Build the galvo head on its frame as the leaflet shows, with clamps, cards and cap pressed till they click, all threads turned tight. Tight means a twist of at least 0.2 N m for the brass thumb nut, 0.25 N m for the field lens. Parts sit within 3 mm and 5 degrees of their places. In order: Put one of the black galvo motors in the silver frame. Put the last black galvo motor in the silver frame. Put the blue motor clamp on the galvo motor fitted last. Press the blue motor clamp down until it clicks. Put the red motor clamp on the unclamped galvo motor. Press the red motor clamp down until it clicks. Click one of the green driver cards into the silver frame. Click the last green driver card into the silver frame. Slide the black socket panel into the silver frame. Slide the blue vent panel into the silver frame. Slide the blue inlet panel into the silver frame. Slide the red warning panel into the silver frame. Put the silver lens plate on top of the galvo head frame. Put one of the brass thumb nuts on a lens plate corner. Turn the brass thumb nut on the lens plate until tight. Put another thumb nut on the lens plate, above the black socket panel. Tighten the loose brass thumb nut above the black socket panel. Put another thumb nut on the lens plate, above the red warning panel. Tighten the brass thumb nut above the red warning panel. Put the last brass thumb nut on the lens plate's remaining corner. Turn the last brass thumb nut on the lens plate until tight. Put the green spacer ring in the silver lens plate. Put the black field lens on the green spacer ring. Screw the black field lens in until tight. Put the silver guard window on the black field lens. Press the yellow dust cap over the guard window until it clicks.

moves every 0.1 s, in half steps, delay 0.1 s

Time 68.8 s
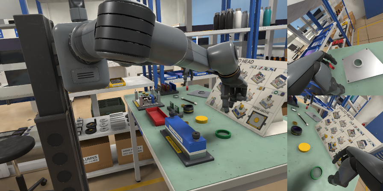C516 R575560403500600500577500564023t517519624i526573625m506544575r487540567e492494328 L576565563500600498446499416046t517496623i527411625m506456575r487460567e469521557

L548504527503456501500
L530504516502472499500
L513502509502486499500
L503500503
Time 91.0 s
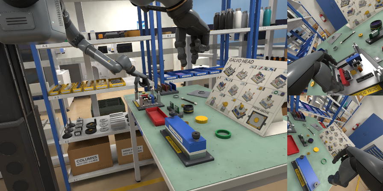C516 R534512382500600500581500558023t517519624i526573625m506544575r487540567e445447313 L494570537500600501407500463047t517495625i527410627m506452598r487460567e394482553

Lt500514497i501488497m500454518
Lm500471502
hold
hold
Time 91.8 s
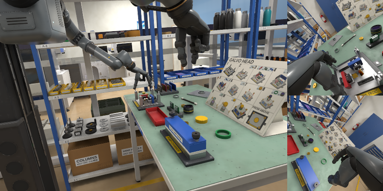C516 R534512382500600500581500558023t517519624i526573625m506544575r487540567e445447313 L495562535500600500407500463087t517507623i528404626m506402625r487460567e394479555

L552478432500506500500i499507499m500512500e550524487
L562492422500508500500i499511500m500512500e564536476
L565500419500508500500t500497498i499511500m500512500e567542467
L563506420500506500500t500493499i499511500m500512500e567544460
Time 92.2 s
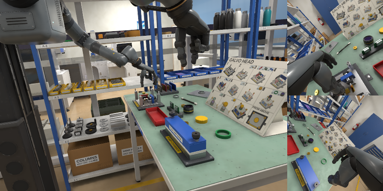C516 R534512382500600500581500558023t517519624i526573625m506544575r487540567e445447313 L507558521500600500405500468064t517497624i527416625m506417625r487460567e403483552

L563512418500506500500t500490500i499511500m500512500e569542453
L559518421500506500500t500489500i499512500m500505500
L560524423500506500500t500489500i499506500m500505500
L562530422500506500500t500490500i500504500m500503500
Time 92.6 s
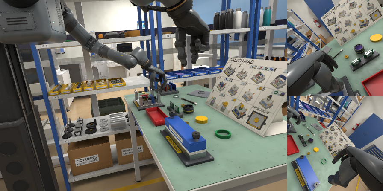C516 R534512382500600500581500558023t517519624i526573625m506544575r487540567e445447313 L520561503500600500404500472041t517486624i526429625m506428625r487460567e418491543

L555530428499506498500m500501500
L548526437499506498500t500494499i500506499m500505499r500500499
L533518456t500499500i500501500m500501500
L520510475t500496499i500501499m500502499
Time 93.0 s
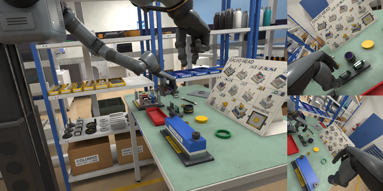C516 R534512382500600500581500558023t517519624i526573625m506544575r487540567e445447313 L532568489499600500403499476027t517477623i525434625m506432624r487460567e431497529

L507506489t501486497i500505498m500506498r500500498
L501502497t500498500i500499500m500499500r500500501
L500500500500502500500t500496499i500501500m500502500r500499500
Lt499506501i500496501m500496501r500500501e504494505
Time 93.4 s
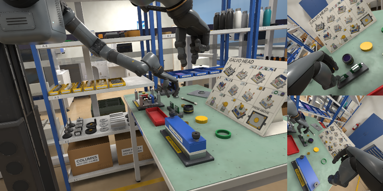C516 R534512382500600500581500558023t517519624i526573625m506544575r487540567e445447313 L533569487500600500403500476019t517470622i525435624m506435623r487460566e433498525

Lm500498501
hold
L500502500t500501501
L499516504
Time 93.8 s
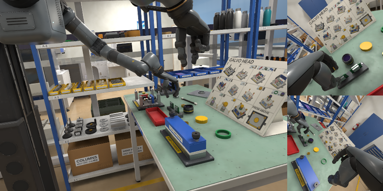C516 R534512382500600500581500558023t517519624i526573625m506544575r487540567e445447313 L534569487500600500403500477025t517474623i525432624m506432625r487460567e434498526

L500530506502498499500
L500540506
L501542504
L501534504
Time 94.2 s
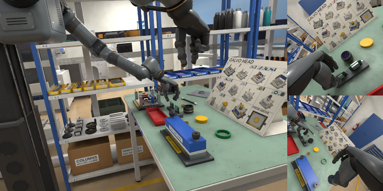C516 R534512382500600500581500558023t517519624i526573625m506544575r487540567e445447313 L534575488500600501403500476025t517474624i525432624m506432625r487460567e434499524

L501522502
L498510501
hold
hold
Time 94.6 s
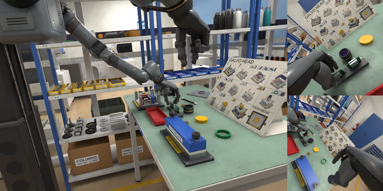C516 R534512382500600500581500558023t517519624i526573625m506544575r487540567e445447313 L534580488500600501403500476025t517474624i525432624m506432625r487460567e434501521

hold
Lt500494500i500504500m500505500
hold
Li500504500m500505500
Lt500495500i500504500m500505500
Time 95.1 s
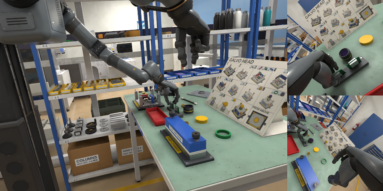C516 R534512382500600500581500558023t517519624i526573625m506544575r487540567e445447313 L534580488500600501403500476017t517469624i525436624m506436625r487460567e434501521

Lt500496500i500504500m500505500
Lt500496500i500504500m500505500
Lt500500499i500504500m500501500
Li500504500
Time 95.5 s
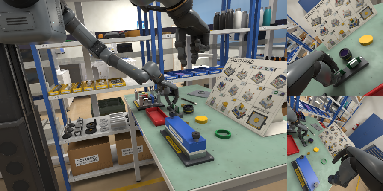C516 R534512382500600500581500558023t517519624i526573625m506544575r487540567e445447313 L534579488500600501403500476010t517466624i525439624m506440625r487460567e434501521

Lt500497499i500500499m500502499
L500500500t502485496i500505498m500508497r500500499
Lt503474491i499510496m500513494r500500497
Lt504468486i499515494m500516492
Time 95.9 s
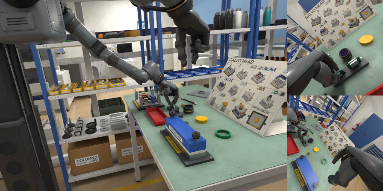C516 R534512382500600500581500558023t517519624i526573625m506544575r487540567e445447313 L534580488500600501403500476007t517465623i525441624m506441625r487460566e434501521

Lm500517491r500500497
Lr500500497
Li499515494r500500497
Lr500500497
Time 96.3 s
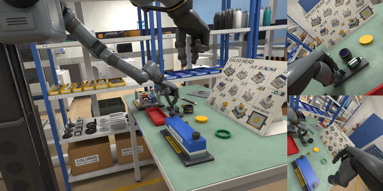C516 R534512382500600500581500558023t517519624i526573625m506544575r487540567e445447313 L534580488500600501403500476006t516463623i525441624m506441625r487460562e434501521

hold
L498484501t505471487r500499497
L498458501
L492434507499500498500e492480540
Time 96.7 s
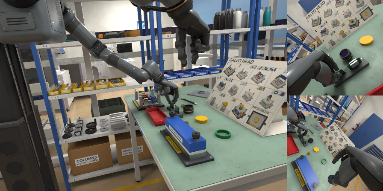C516 R534512382500600500581500558023t517519624i526573625m506544575r487540567e445447313 L534577488500600501403500476006t516463623i525441624m506441625r487459559e434501522

L478422517r500499498e479474555
L459424529e463472564
L439432540498502501500
L427442548
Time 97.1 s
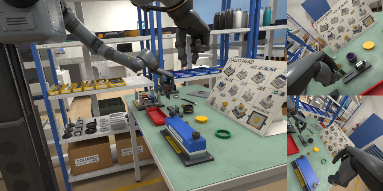C516 R534512382500600500581500558023t517519624i526573625m506544575r487540567e445447313 L529563491501600501403501476006t517463623i525441624m506441625r487458557e429496532

L420448552500502500500
L418458555
L417468555500502500500
L417478555e420442552
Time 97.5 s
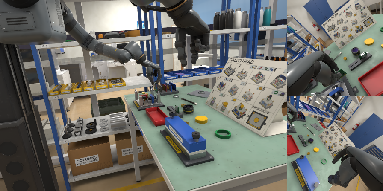C516 R534512382500600500581500558023t517519624i526573625m506544575r487540567e445447313 L510551503502600500403502477006t517463623i525441624m506441625r487458556e413488547

L417488555500502500500e422436545
L426508550
L444536536500500500500
L467560523
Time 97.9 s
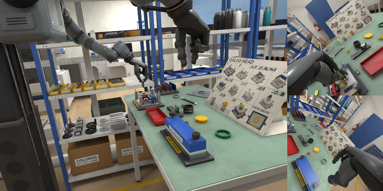C516 R534512382500600500581500558023t517519624i526573625m506544575r487540567e445447313 L494551514502600500402502479006t517463623i525441624m506441625r487458556e397477556

L488576508
L498572501
L502550499
L500530500
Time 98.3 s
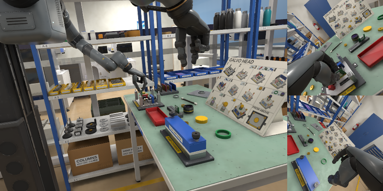C516 R534512382500600500581500558023t517519624i526573625m506544575r487540567e445447313 L491565516502600500402502479006t517463623i525441624m506441625r487458556e393483553

hold
hold
hold
hold
L501508504
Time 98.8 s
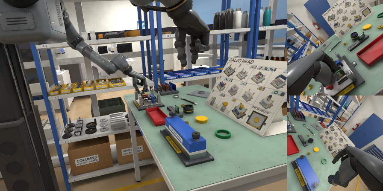C516 R534512382500600500581500558023t517519624i526573625m506544575r487540567e445447313 L491568516502600500402502479006t517463623i525441624m506441625r487458556e393485551

L502518506499502503500
L500528508499502504500e512504498
L503532510e513508496
L502528508501500502500
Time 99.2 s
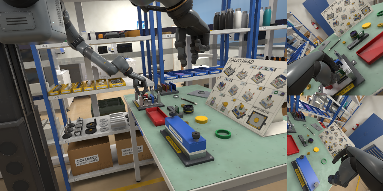C516 R534512382500600500581500558023t517519624i526573625m506544575r487540567e445447313 L491570517501600500402501479006t517463623i525441624m506441625r487458556e394486551

L501518502
L499510498
hold
hold
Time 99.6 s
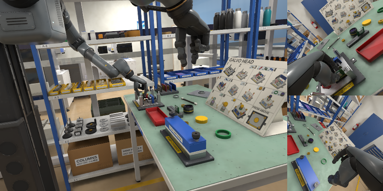C516 R534512382500600500581500558023t517519624i526573625m506544575r487540567e445447313 L492575518500600500402500480006t517463623i525441624m506441625r487458556e395487550

hold
L498510501t505466483i498519492m500519490r500499500
L498516501t508455470i498526487m500526484
L498522501t509453468i498527486m500526483
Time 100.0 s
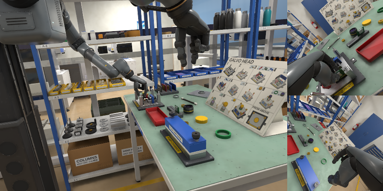C516 R534512382500600500581500558023t517519624i526573625m506544575r487540567e445447313 L492575518500600500402500480005t517463623i525441624m506441625r486458556e395488550

L496526501m500527483
L496530501t509454469i498528486
L495532504t509453467i498527487m500527484
hold
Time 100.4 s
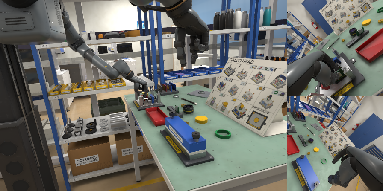C516 R533512382500600500581500558023t517519624i526573625m506544575r487540567e445447313 L492576517501600500402501480004t516462622i525441624m506441625r486457556e396489549

hold
L496526501
hold
hold
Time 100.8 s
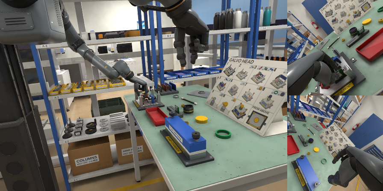C516 R533512382500600500581500558023t517519624i526573625m506544575r487540567e445447313 L492577518501600500402501480004t516462622i525440624m506441625r486457556e395489549

L496518501
L494510500
L496502499
L496494499
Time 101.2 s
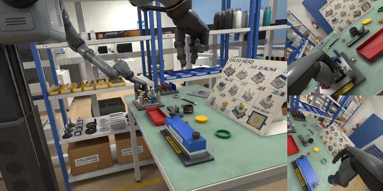C516 R533512382500600500581500558023t517519624i526573625m506544575r487540567e445447313 L492576518501600500402501479004t516461622i525440625m506441625r486457556e395489549

L496494499
hold
hold
Lt504473488i499515495m500515493
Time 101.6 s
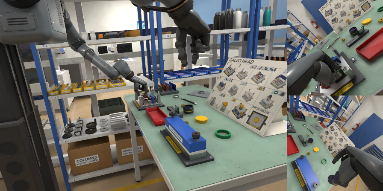C516 R534512382500600500581500558023t517519624i526573625m506544575r487540567e445447313 L492576518500600500402500479005t516461622i525440625m506440625r486457556e395488549

Lt500501500i500501500m500501500
Li500499500m500499500
Lt500501500i500498500m500499500
Lt500500499i500498499m500498499
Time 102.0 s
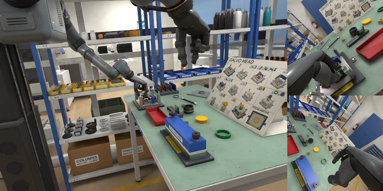C516 R534512382500600500581500558023t517519624i526573625m506544575r487540567e445447313 L492576518500600500402500479009t516464623i525439625m506439626r486457556e395488549

L500496500t500501499i500498499m500498499
L500490500t500507500i501494500m500495499r500502504
L500482500i500495500m500496499r500503506
L500468500t501506501i500499500m500499499r500503507
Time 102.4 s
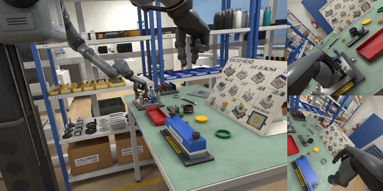C516 R534512382500600500581500558023t517519624i526573625m506544575r487540567e445447313 L492575518500600500402500480014t516466622i525435624m506436625r486457557e395488550

L500460500i500502500r500501506
L499472503m500501500r500500504
L498490501
Li500501500r500500502
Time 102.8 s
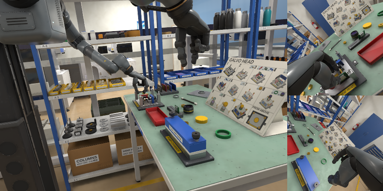C516 R534512382500600500581500558023t517519624i526573625m506544575r487540567e445447313 L492568518500600500402500480021t517472623i525434625m506435624r487460565e394484552

hold
L502496499t500503500i500497500m500497500
L506472494
L514448485m500498500
